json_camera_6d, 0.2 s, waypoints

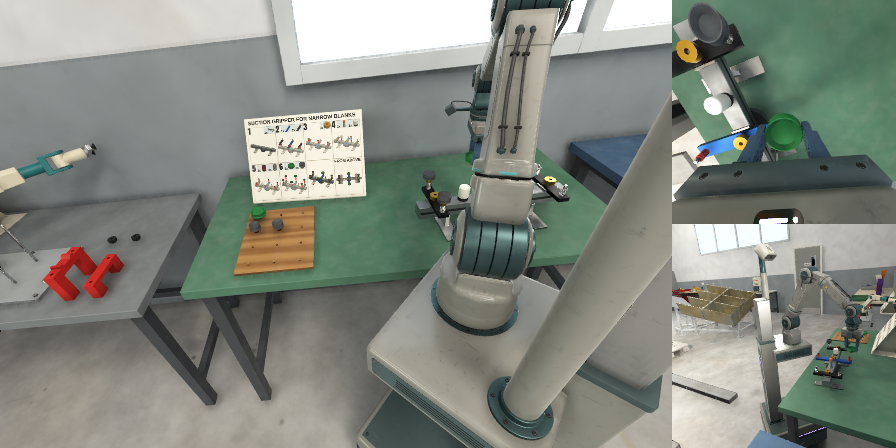R 420 -205 952, 10 77 63, 16 -64 75, 49. Base. Camera 1451, -9 -77 -63
{"arm": {"position": [0.420, -0.205, 0.952], "rotation": [-0.982, -0.026, 0.186, 0.160, -0.639, 0.753], "gripper": 0.049}, "base": [0.000, 0.000, 0.000]}

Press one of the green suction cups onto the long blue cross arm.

{"arm": {"position": [0.424, -0.205, 0.951], "rotation": [-0.982, -0.027, 0.186, 0.160, -0.639, 0.753], "gripper": 0.039}, "base": [0.000, 0.000, 0.000]}
